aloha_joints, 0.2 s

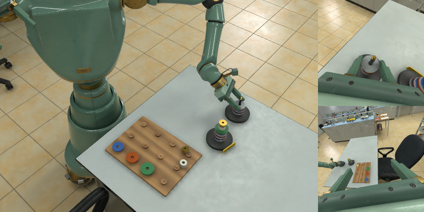R joints 94 54 -38 130 -116 91 3, 411 -130 581, 59 65 -48, 75 -66 4, 110. L joints 14 86 -61 101 15 -63 -32, 346 639 73, 46 63 -62, 81 -58 1, 49. Torso joints 348. Base. Camera 1210 119 1106, -66 12 -74, 19 98 0
[0.241, 1.503, -1.069, 1.765, 0.267, -1.097, -0.554, 0.44, 1.646, 0.939, -0.658, 2.271, -2.028, 1.593, 0.054, 1.00, 0.348, 0.000, 0.000, 0.000]

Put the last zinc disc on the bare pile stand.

[0.239, 1.502, -1.070, 1.765, 0.263, -1.098, -0.551, 0.35, 1.645, 0.939, -0.658, 2.272, -2.028, 1.593, 0.054, 1.00, 0.348, 0.000, 0.000, 0.000]
